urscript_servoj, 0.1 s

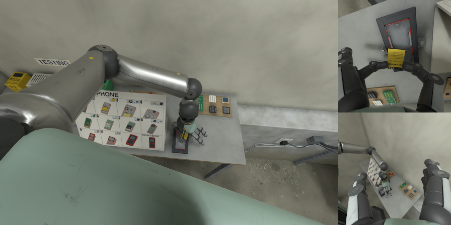R joints -21 59 61 129 -60 46 167, 400 -292 553, 42 90 -15, 91 -42 2, 126, tips 0 -75 145, 23 74 147, 0 74 147, -23 74 147. L joints 70 19 -102 98 -71 -21 72, 419 36 46, 1 -4 -100, 9 100 -4, 27, tips 0 25 129, 23 -94 136, 0 -20 131, -23 -94 136. Torso joints 843. Base. Head 19 60. Camera 117 19 753, 47 16 -87, 32 -95 0
servoj([-0.3728, 1.0382, 1.0727, 2.2547, -1.0412, 0.7996, 2.9193]) # right
rq_move(0) # right
set_thumb([0.000, -0.075, 0.145]) # right
set_index([0.023, 0.074, 0.147]) # right
set_middle([0.000, 0.074, 0.147]) # right
set_ring([-0.023, 0.074, 0.147]) # right
servoj([1.2195, 0.3344, -1.7805, 1.7157, -1.2456, -0.3746, 1.2579]) # left
rq_move(200) # left
set_thumb([0.000, 0.025, 0.129]) # left
set_index([0.023, -0.094, 0.136]) # left
set_middle([0.000, -0.020, 0.131]) # left
set_ring([-0.023, -0.094, 0.136]) # left
set_torso([0.843])
set_base([0.000, 0.000, 0.0000])
set_head([0.3297, 1.0455])

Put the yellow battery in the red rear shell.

servoj([-0.3744, 1.0371, 1.0712, 2.2546, -1.0413, 0.7986, 2.9160]) # right
servoj([1.2011, 0.3499, -1.7982, 1.7909, -1.2452, -0.4107, 1.5675]) # left
rq_move(229) # left
set_thumb([0.000, 0.023, 0.129]) # left
set_index([0.023, -0.093, 0.136]) # left
set_middle([0.000, -0.017, 0.130]) # left
set_ring([-0.023, -0.093, 0.136]) # left
set_torso([0.844])
set_base([0.000, 0.000, -0.0001])
